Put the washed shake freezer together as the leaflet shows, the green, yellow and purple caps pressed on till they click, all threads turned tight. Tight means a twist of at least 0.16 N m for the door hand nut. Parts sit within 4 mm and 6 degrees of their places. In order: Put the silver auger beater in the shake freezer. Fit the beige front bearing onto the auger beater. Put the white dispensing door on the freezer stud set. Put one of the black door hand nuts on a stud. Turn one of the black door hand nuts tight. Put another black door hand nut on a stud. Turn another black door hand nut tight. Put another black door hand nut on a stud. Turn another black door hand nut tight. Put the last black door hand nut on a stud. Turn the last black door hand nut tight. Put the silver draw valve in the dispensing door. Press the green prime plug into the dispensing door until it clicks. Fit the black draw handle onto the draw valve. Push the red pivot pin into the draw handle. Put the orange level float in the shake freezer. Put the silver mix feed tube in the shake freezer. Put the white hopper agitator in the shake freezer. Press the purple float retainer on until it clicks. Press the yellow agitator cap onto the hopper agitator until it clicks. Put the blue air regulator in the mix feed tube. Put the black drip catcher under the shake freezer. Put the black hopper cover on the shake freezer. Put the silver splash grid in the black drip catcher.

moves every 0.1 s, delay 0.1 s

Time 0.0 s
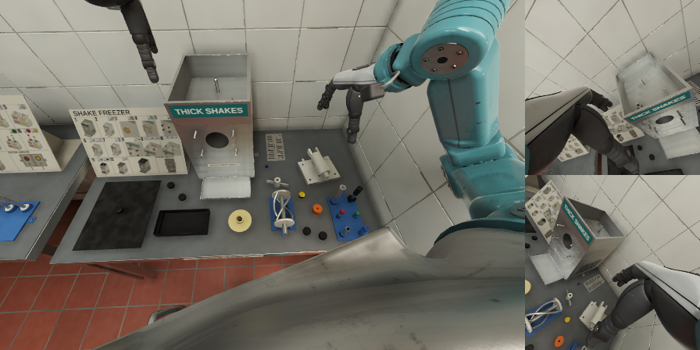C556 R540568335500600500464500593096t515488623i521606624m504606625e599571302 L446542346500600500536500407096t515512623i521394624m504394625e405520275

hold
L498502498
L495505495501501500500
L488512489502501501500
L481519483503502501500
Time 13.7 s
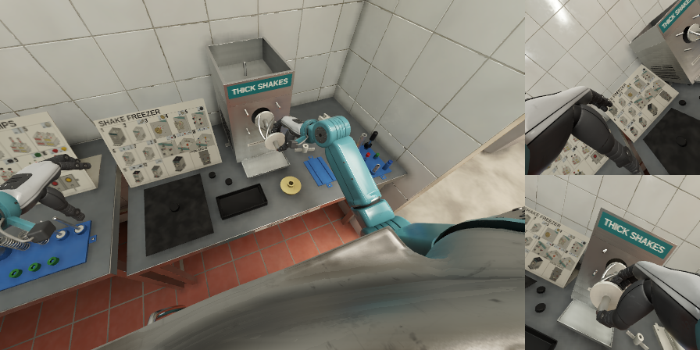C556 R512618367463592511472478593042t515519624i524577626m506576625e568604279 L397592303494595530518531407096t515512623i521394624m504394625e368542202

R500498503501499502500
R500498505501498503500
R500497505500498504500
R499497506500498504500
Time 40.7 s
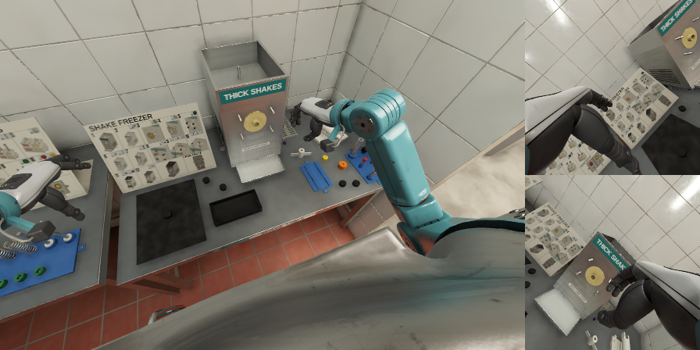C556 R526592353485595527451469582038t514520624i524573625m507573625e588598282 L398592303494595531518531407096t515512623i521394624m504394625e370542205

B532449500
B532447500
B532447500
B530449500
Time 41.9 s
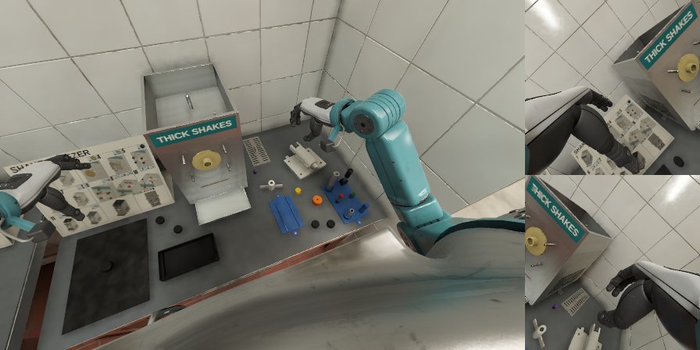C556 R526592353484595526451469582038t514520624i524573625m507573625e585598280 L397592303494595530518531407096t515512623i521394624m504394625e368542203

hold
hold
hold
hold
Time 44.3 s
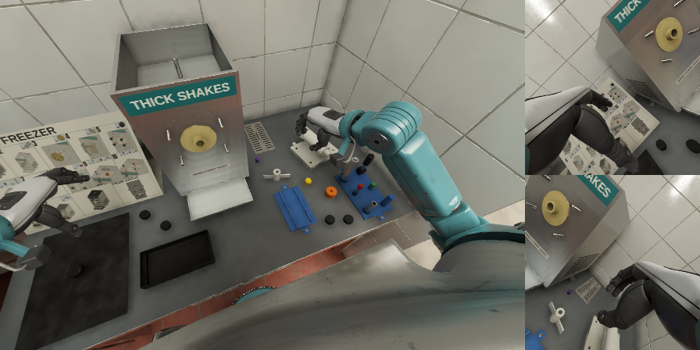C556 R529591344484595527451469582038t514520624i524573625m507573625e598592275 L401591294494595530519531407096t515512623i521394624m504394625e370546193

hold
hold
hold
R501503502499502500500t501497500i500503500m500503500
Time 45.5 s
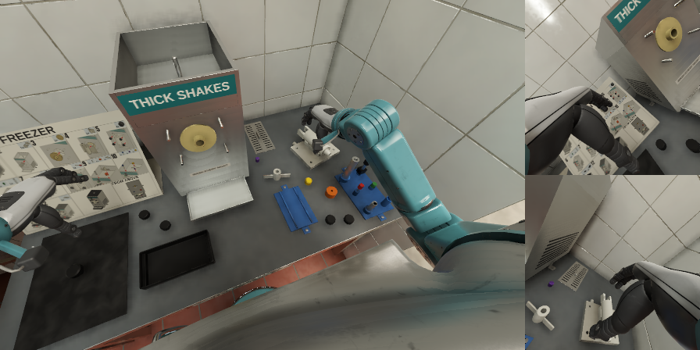C556 R536599356492597522487477596084t515497624i524596625m507596625e587597279 L401591294494595530518531407096t515512623i521394624m504394625e370546194

R510512519496519500500
R510512520496519501500
R510512520496518501500
R510512520496518501500
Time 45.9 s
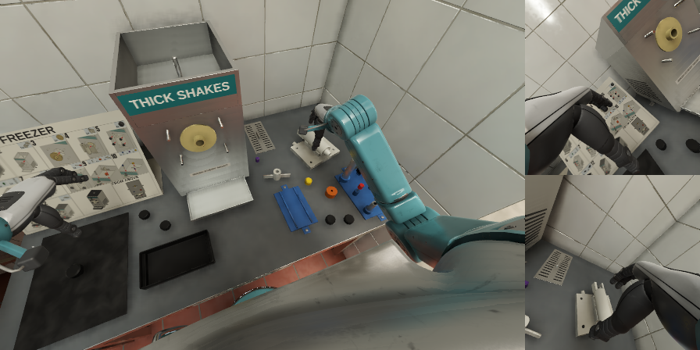C556 R540604364496598518515483597084t515497624i524596625m507596625e579599283 L401591294494595530518531407096t515512623i521394624m504394625e370546194

R510513520496519500500
R510513520496519500500
R510512519496519501500
R510512519497519501500
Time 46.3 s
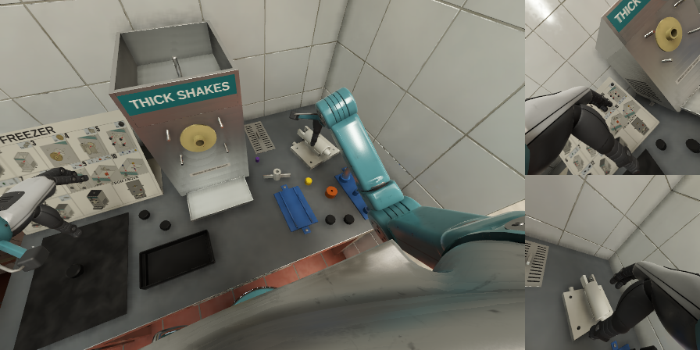C556 R545610372499599512542490590084t515497624i524596625m507596625e570598289 L401591294494595530518531407096t515512623i521394624m504394625e370546194

R510512520497519500500
R510512520496519500500
R510512520496518501500
R511513520496518501500
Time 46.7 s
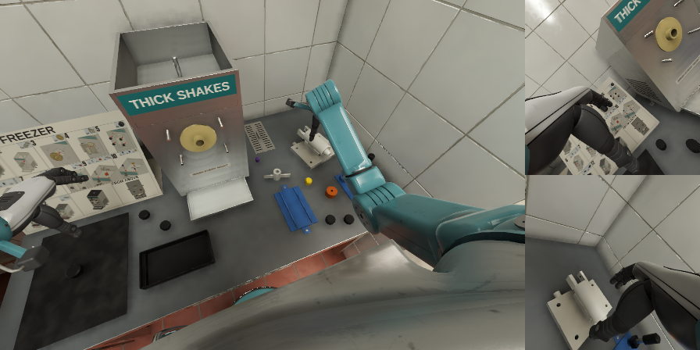C556 R549615381501600505565496576084t515497624i524596625m507596625e562594297 L401591294494595530518531407096t515512623i521394624m504394625e370546194

R510513519497518501500
R509517517497517501500
R508521514497514500500
R505520509499508500500
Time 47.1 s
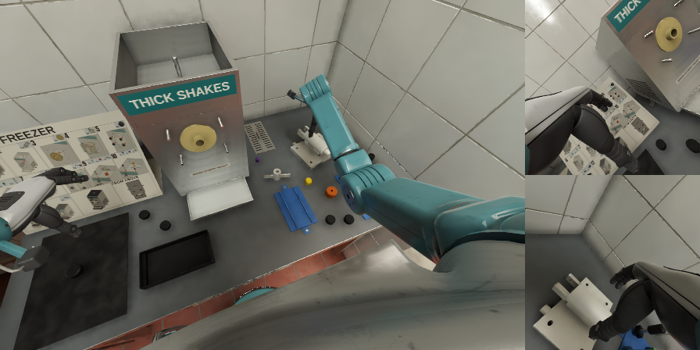C556 R553623388500600500582500558084t515497624i524596625m507596625e555587305 L401591294494595530518531407096t515512623i521394624m504394625e370546194

R501515503
R500508500
R500503500500500500500
hold
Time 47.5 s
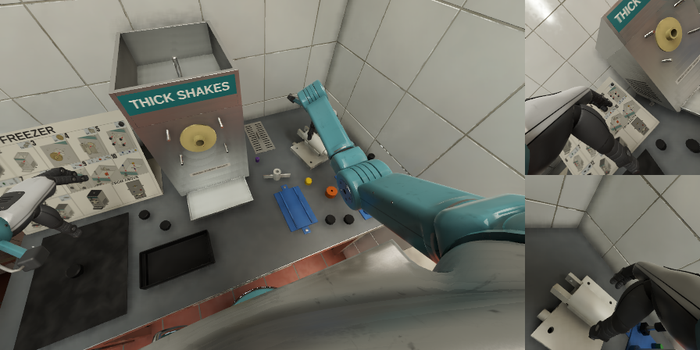C556 R553627389500600500583500556084t515497624i524596625m507596625e554587305 L401591294494595530518531407096t515512623i521394624m504394625e370546194

hold
hold
R500505500t500507500i500494500m500494500
R500513500t500512500i500488500m500489500
R500523499t500506501i500498500m500498500
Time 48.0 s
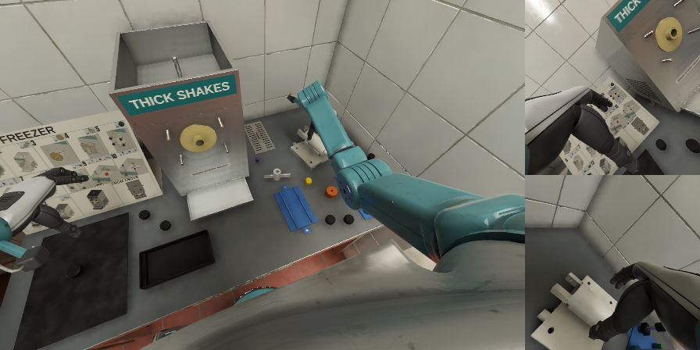C556 R553628389500600500583500556078t515500624i524593625m507593625e554587305 L401591294494595530518531407096t515512623i521394624m504394625e370546194

R500530499t500512500i500495500m499495499
R500530499t500503500i500497500m500497500
R500525500t500505500m500496500
R500519500t500513499i499491500m500492500
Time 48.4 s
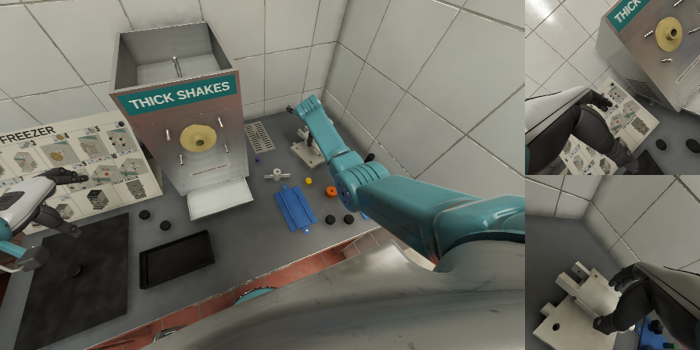C556 R553640388500600499583500556061t515510624i524586625m506587625e553588304 L401591294494595530518531407096t515512623i521394624m504394625e370546194

R499514500t500501500i500499500m500499500
R499508500t500497500m500499500
R500503500m500502500
hold
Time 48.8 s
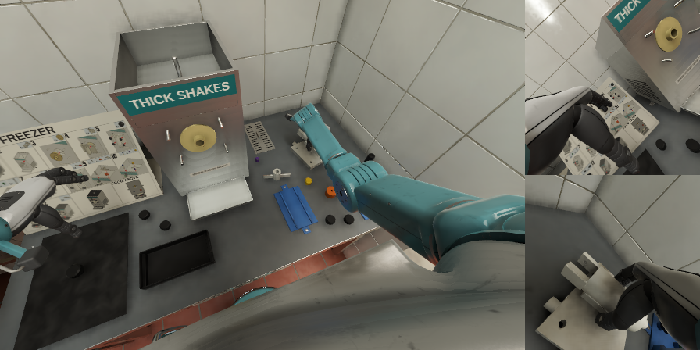C556 R553645388500600500583500556056t515512624i524584625m507584625e552588304 L401591294494595530518531407096t515512623i521394624m504394625e370546194

Rt500498500
Rt500503500i500497500m500497500
Rt500505500i500495500m500495500
Ri500495500
Rt500504500i500495500m500495500
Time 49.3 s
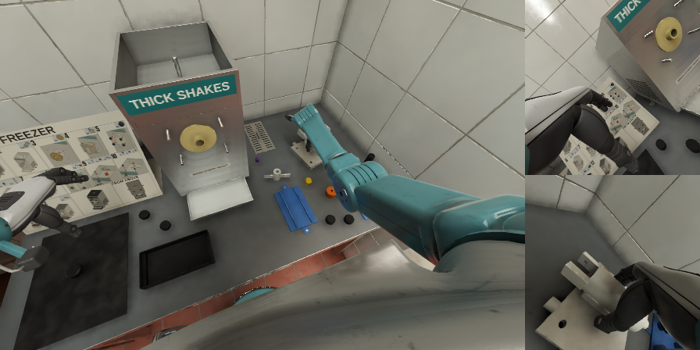C556 R553645388500600500583500556053t515513625i524581625m507581625e552588304 L401591294494595530518531407096t515512623i521394624m504394625e370546194

Rt500504500i500495500m500495500
Rt500504500i500495500m500495500
Rt500504500i500495500m500495500
Rt500504500i500495500m500495500
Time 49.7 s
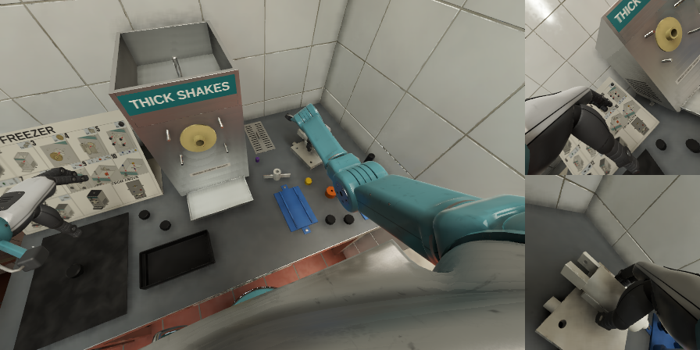C556 R553645388500600500583500556043t515517625i524575625m506575625e552588304 L401591294494595530518531407096t515512623i521394624m504394625e370546194

Rt500504500i500495500m500495500
Rt500504500i500499500m500501500
Rt500505499i500497499m500498499
Rt501517496i499491498m500492497
Rt502528491i498485496m499485495
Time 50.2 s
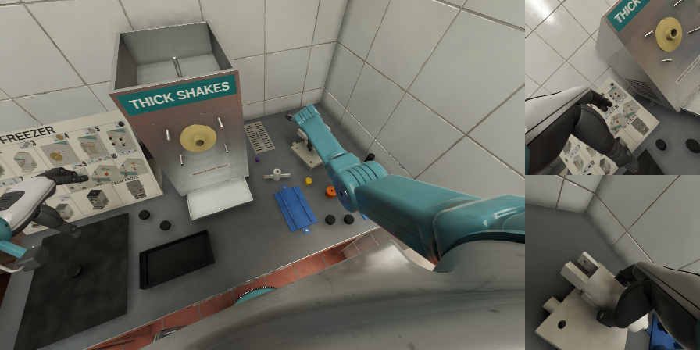C556 R553645388500600500583500556035t516522624i524572625m507572625e552588304 L401591294494595530518531407096t515512623i521394624m504394625e370546194

Rt503531490i498483496m499484495
R500499500t503531490i498482496m499484495
R500494500
R500487500
R500474501i498483495
R500463501e507498502
